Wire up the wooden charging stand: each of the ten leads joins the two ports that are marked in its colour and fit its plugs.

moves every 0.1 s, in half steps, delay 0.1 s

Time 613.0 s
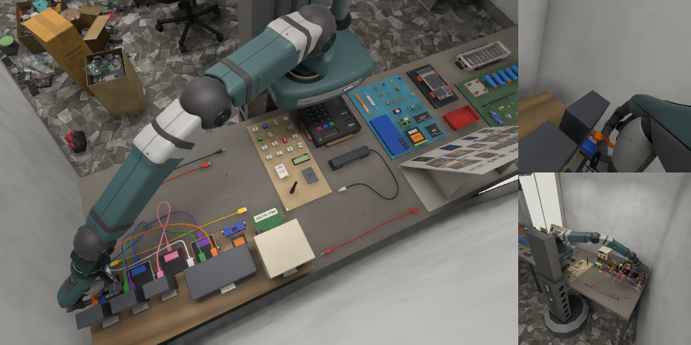C568 R405687239508597476413495451001t518535606i521555608m507545562e480606329

R498498501
hold
R500500500
hold
hold
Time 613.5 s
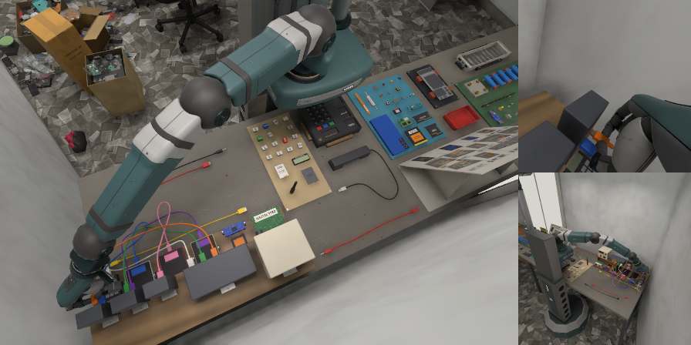C568 R404687239508597476413494451001t518534606i519555608m507545561e480606329

hold
hold
R502498499
R500498497
R500498497
R502498496t502512494i502489493m500500501
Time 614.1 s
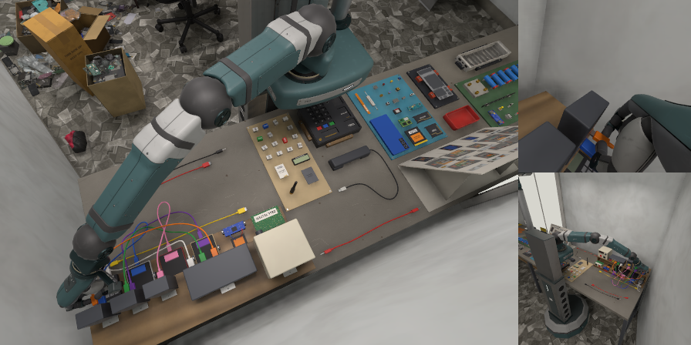C568 R404687239508597476413495451001t518534607i519555608m507545561e480607329

Rt503514492i503487491
Rt503516491i503485490
Rt503518489i502483487
Rt504521487i504482487
Rt504522486i505481486
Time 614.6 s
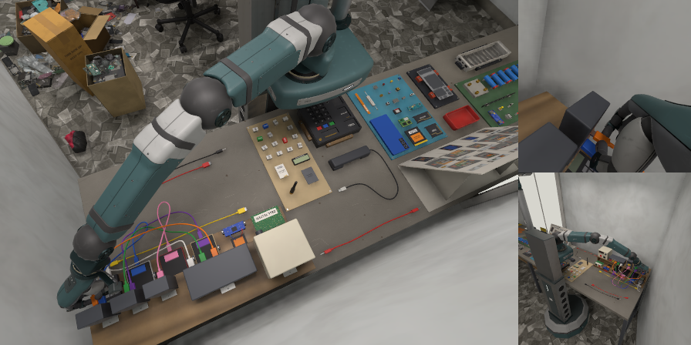C568 R405687239508597476413495451001t518534606i519555607m507545562e480607329

hold
R500498500
R498498501
hold
R497498500
